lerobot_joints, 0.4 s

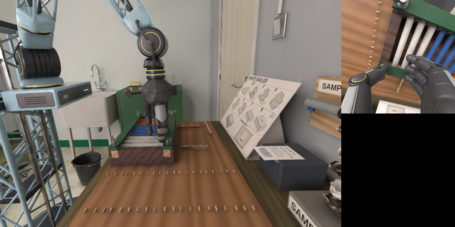R joints 44 34 21 117 -22 33 -108, 572 -258 105, 0 0 -100, -18 98 0, 39, tips 0 -34 176, 30 29 178, 0 29 178, -30 29 179. Torso joints 566. Camera 596 -820 322, 3 96 -27, 100 -4 -5
{"j1.pos": 44.0, "j2.pos": 33.7, "j3.pos": 21.0, "j4.pos": 117.4, "j5.pos": -21.6, "j6.pos": 32.5, "j7.pos": -108.1, "grip.pos": 26, "thumb_x.pos": 0.0, "thumb_y.pos": -34.1, "thumb_z.pos": 176.5, "index_x.pos": 30.3, "index_y.pos": 29.0, "index_z.pos": 177.8, "middle_x.pos": 0.0, "middle_y.pos": 28.7, "middle_z.pos": 178.5, "ring_x.pos": -30.3, "ring_y.pos": 29.3, "ring_z.pos": 178.6, "t1.pos": 565.7}

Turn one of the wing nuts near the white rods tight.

{"j1.pos": 41.6, "j2.pos": 36.1, "j3.pos": 21.2, "j4.pos": 112.6, "j5.pos": -21.4, "j6.pos": 35.2, "j7.pos": -106.7, "grip.pos": 23, "thumb_x.pos": 0.0, "thumb_y.pos": -29.9, "thumb_z.pos": 175.4, "index_x.pos": 30.3, "index_y.pos": 28.4, "index_z.pos": 177.9, "middle_x.pos": 0.0, "middle_y.pos": 28.8, "middle_z.pos": 178.4, "ring_x.pos": -30.3, "ring_y.pos": 29.4, "ring_z.pos": 178.6, "t1.pos": 565.7}
